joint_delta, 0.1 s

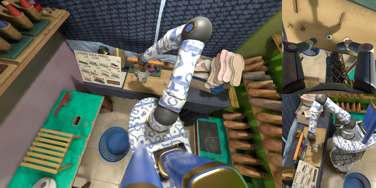R joints 40 46 48 124 121 -39 1, 431 4 852, -1 0 -100, -65 -76 1, 55, tips 0 -44 145, 26 15 133, -28 16 136. Torso joints 569. Base. Head -15 66. Camera -2 135 1570, 39 -10 -91, -26 -97 0

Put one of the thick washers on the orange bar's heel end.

R457540441497426543538485t500512489i496498499m508496497 B500500500 E500500
